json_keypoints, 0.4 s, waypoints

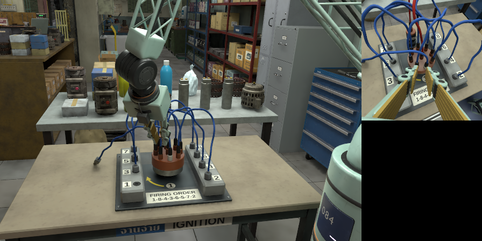R 572 -383 222, -25 -50 -83, -90 44 0, 24. Base. Camera 675 586 655, -17 -92 -35, -99 17 3
{"arm": {"points": [602.1, -323.0, 321.7, 592.2, -393.1, 222.4, 552.7, -373.7, 222.4]}, "base": [0.0, 0.0, 0.000]}

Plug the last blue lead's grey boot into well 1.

{"arm": {"points": [671.0, -341.8, 340.6, 691.7, -399.0, 232.6, 630.6, -387.3, 232.5]}, "base": [0.1, 0.0, 0.000]}
